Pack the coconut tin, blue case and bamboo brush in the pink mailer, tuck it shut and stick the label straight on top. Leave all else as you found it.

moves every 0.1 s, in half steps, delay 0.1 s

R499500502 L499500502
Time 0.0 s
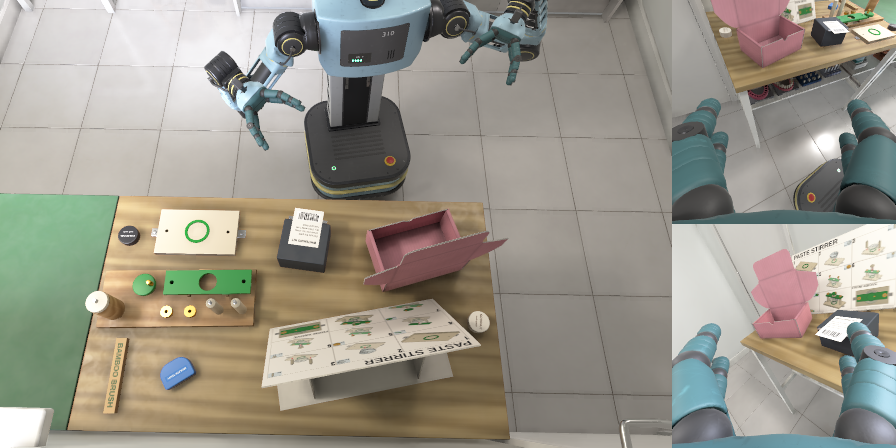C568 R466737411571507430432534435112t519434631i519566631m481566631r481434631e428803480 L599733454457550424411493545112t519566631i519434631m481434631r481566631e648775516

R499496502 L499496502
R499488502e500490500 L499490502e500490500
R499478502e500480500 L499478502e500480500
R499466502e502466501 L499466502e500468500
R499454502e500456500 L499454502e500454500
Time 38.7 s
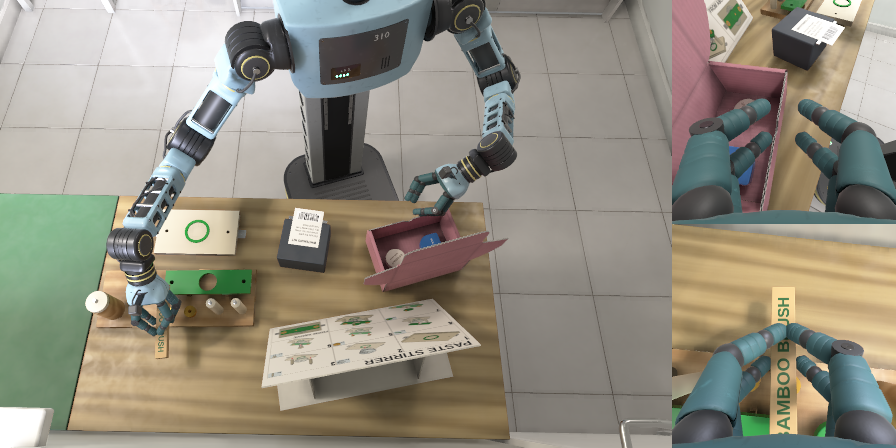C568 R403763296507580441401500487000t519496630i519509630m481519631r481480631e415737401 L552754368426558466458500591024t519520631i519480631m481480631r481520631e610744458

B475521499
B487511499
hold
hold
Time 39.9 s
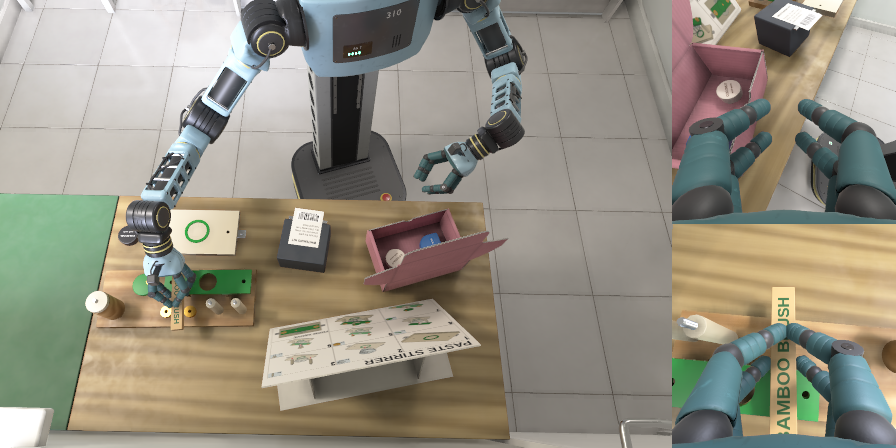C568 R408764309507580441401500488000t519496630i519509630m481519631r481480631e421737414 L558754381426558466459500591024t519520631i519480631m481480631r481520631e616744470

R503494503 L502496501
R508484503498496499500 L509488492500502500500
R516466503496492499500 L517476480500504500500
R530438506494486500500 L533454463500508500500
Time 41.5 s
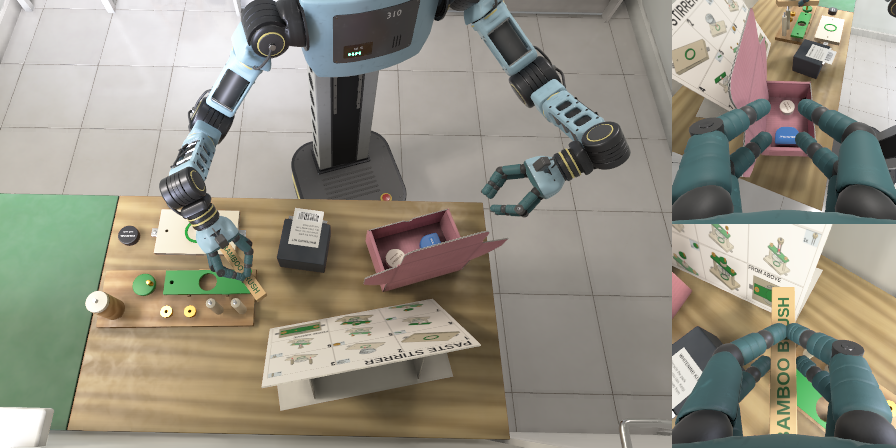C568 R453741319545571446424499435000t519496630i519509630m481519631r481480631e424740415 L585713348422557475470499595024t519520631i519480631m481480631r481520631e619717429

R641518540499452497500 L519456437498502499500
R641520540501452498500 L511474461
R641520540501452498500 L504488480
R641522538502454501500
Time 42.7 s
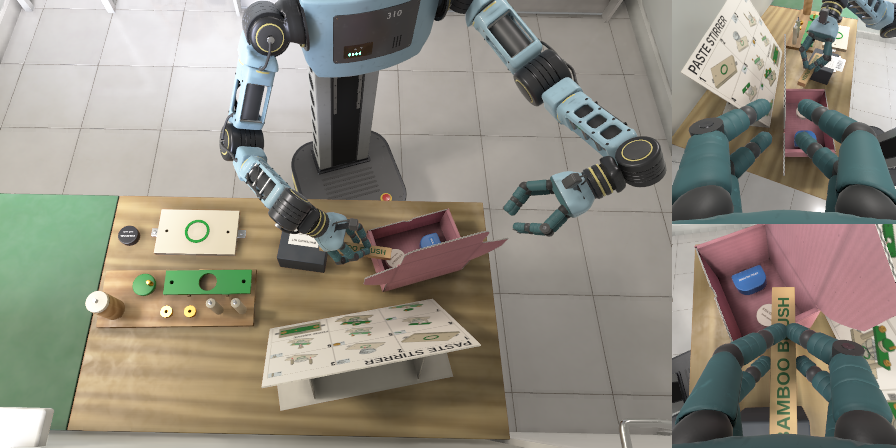C568 R518751336567573491487500401000t519496630i519509630m481519631r481480631e444742400 L590704336421557476471500596024t519520631i519480631m481480631r481520631e613700418

R643512532499454508500
R640510529499456510500
R630508526499458510500
R608506523497466508500
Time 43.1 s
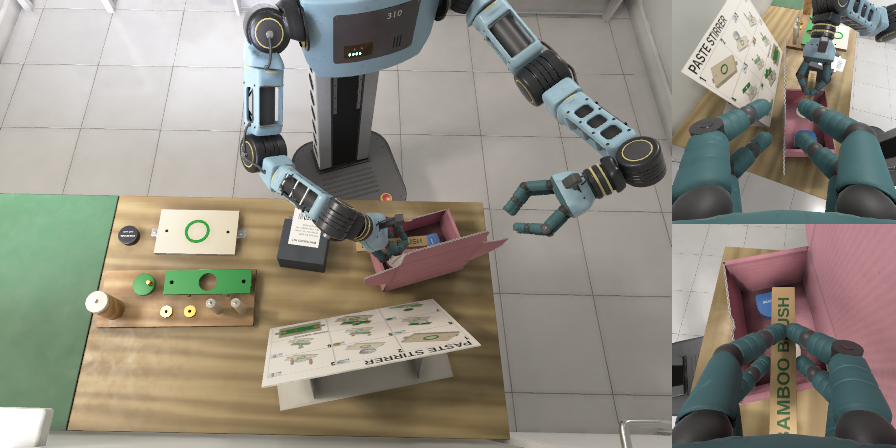C568 R541753341564576508512500401000t519496630i519509631m481519631r481480631e459738392 L590704336421557476471500596024t519520631i519480631m481480631r481520631e613700418

R580504518498474506500
R549502512
R525500508
hold
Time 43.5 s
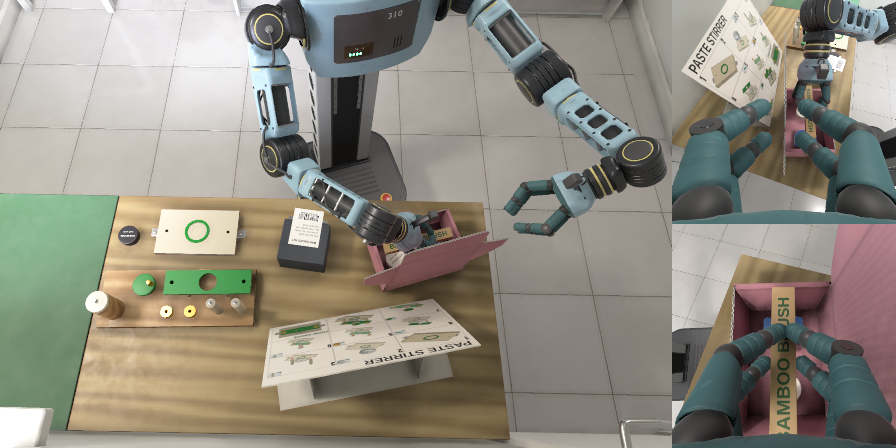C568 R555754344559579517527500404000t519496630i519509631m481519631r481480631e471733388 L590704336421557476471500596024t519520631i519480631m481480631r481520631e613700418

hold
hold
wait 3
R496498501 L494498504
hold
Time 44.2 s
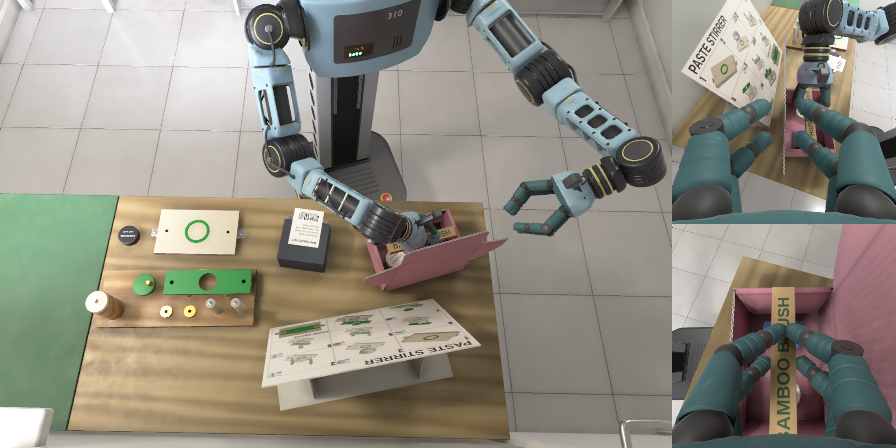C568 R556754345559579518528500404000t519496630i519509631m481519631r481480631e472733388 L590704336421557476471500596024t519520631i519480631m481480631r481520631e613700418

R496500501
hold
hold
hold
R497512501
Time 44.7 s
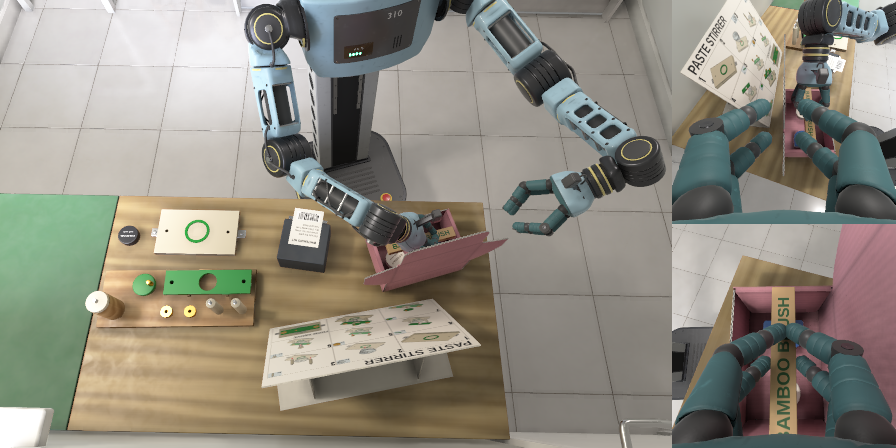C568 R556755344559579518528500404000t519496630i519509631m481519631r481480631e472733388 L590704336421557476471500596024t519520631i519480631m481480631r481520631e613700418

R497528501
R497554501
R499572504
R499582504
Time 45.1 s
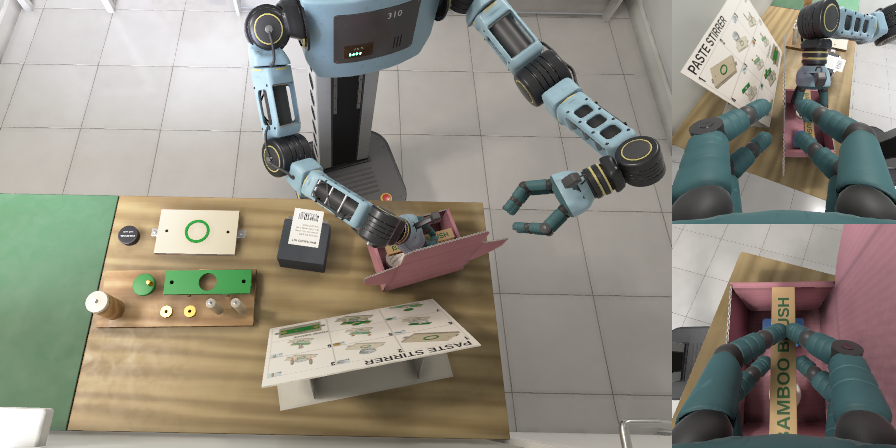C568 R556758344559579518528500404000t519496630i519509631m481519631r481480631e472734388 L590704336421557476471500596024t519520631i519480631m481480631r481520631e613700418

R499582504
R497568501
R497550501
R497530501
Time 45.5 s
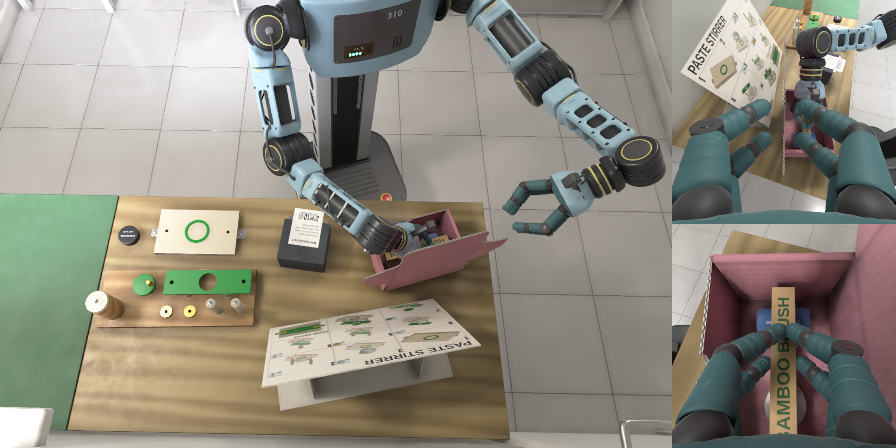C568 R556771345559579518528501404000t519496630i519509631m481519631r481480631e472737391 L590704336421557476471500596024t519520631i519480631m481480631r481520631e613700418

Rt500501499i500497498
R499506502t500494501i500504500m500499499r500501499
R499504502t500480502i500516501m500507500r500494500
Rt500477501i500524501m500512500r500489500
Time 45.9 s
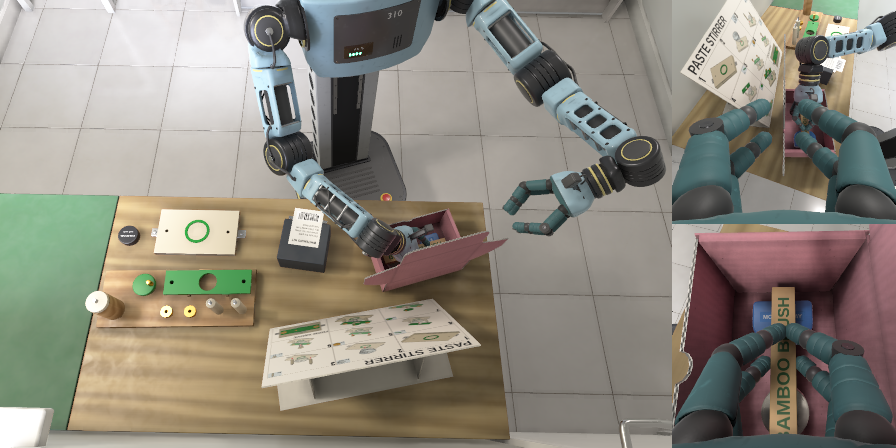C568 R556775344559579518528500404000t519494630i519509630m481519631r481480631e472737392 L590704336421557476471500596024t519520631i519480631m481480631r481520631e613700418

Rt500478500m500512500
Rt500488499m500508500
hold
Ri500501500
